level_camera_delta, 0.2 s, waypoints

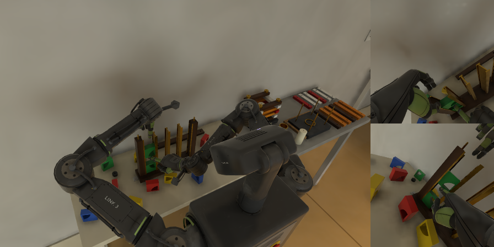R -43 908 696, -20 97 16, -75 -26 60, 0, tips 28 84 87, 26 146 93, 6 40 64, -10 38 59, -21 38 54. L -120 698 744, 2 100 3, 47 1 -88, 38, tips 15 -20 124, 24 -73 125, 6 -73 125, -10 -40 66, -21 -39 60. Base. Camera 1736, 3 66 75, 100 -5 0

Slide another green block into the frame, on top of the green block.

R502519497t500499501i502503495m500499501r500500501l500500500 L502493498500500500501t500500500i500499500m500500500r500500501l499500500 B500500500
